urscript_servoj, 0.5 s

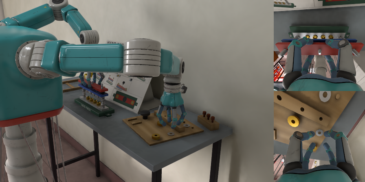R joints 66 86 -76 105 -87 72 -25, 428 -433 57, 1 0 -100, -52 -85 0, 37, tips 0 -25 123, 25 0 123, 0 25 123, -25 0 123. L joints 112 29 -97 108 -73 64 49, 352 8 117, 0 -1 -100, 70 -71 0, 48, tips 0 30 122, 31 0 122, 0 -31 122, -31 0 122. Torso joints 397. Base. Camera -266 -1102 506, 59 74 -32, 78 -62 -1
servoj([1.1593, 1.4988, -1.3239, 1.8338, -1.5257, 1.2647, -0.4371]) # right
rq_move(180) # right
set_thumb([0.000, -0.025, 0.123]) # right
set_index([0.025, 0.000, 0.123]) # right
set_middle([0.000, 0.025, 0.123]) # right
set_ring([-0.025, 0.000, 0.123]) # right
servoj([1.9610, 0.5048, -1.6975, 1.8775, -1.2805, 1.1174, 0.8532]) # left
rq_move(159) # left
set_thumb([0.000, 0.030, 0.122]) # left
set_index([0.031, 0.000, 0.122]) # left
set_middle([0.000, -0.031, 0.122]) # left
set_ring([-0.031, 0.000, 0.122]) # left
set_torso([0.397])
set_base([0.000, 0.000, 0.0000])

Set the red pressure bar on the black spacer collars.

set_index([0.025, 0.000, 0.124]) # right
servoj([1.9598, 0.5066, -1.6991, 1.8806, -1.2828, 1.1155, 0.8537]) # left
rq_move(122) # left
set_thumb([0.000, 0.040, 0.123]) # left
set_index([0.040, 0.000, 0.123]) # left
set_middle([0.000, -0.041, 0.123]) # left
set_ring([-0.041, 0.000, 0.123]) # left
